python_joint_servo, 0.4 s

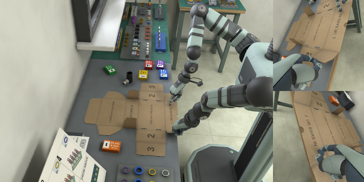R joints 118 28 48 129 42 20 -26, 390 -98 21, -19 -9 -98, 87 45 -21, 0, tips 27 65 79, 23 91 102, 5 34 54, -8 32 50. L joints 142 33 23 133 28 6 -37, 393 191 66, -22 12 -97, -87 43 25, 0, tips 27 -65 79, 19 -85 104, 4 -34 54, -8 -31 50. Torso joints 654. Base. Camera 585 908 936, 2 -76 -66, -100 -6 3
right.servo_j([2.052, 0.487, 0.835, 2.255, 0.741, 0.347, -0.455])
right.gripper.move(0.000)
right.move_thumb(0.027, 0.065, 0.079)
right.move_index(0.023, 0.091, 0.102)
right.move_middle(0.005, 0.034, 0.054)
right.move_ring(-0.008, 0.032, 0.050)
left.servo_j([2.471, 0.575, 0.401, 2.317, 0.481, 0.113, -0.641])
left.gripper.move(0.000)
left.move_thumb(0.027, -0.065, 0.079)
left.move_index(0.019, -0.085, 0.104)
left.move_middle(0.004, -0.034, 0.054)
left.move_ring(-0.008, -0.031, 0.050)
torso.move(0.654)
base.move(0.000, 0.000, 0.000)

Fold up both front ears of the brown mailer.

right.servo_j([2.034, 0.460, 0.833, 2.217, 0.749, 0.300, -0.460])
right.move_index(0.028, 0.096, 0.100)
right.move_ring(-0.008, 0.032, 0.049)
left.servo_j([2.448, 0.452, 0.507, 2.305, 0.479, 0.079, -0.507])
left.move_index(0.036, -0.102, 0.095)
torso.move(0.653)
base.move(0.000, 0.000, -0.001)
